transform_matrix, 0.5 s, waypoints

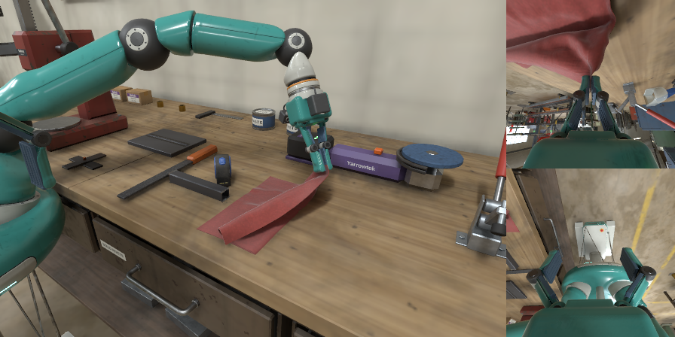R 495 42 204, 0 0 -100, 0 -100 0, 96. L 619 514 97, 43 -23 -87, 54 84 5, 3. Camera 809 -7 346, -50 75 -43, 83 56 -1
right matrix: 1.000 0.000 -0.001 0.495 0.000 -1.000 0.000 0.042 -0.001 0.000 -1.000 0.204; gripper: 0.096
left matrix: -0.725 0.538 0.429 0.619 0.491 0.841 -0.227 0.514 -0.483 0.046 -0.874 0.097; gripper: 0.003

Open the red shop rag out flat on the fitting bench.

left matrix: -0.824 0.147 0.547 0.661 0.078 0.986 -0.147 0.527 -0.561 -0.078 -0.824 0.073; gripper: 0.005
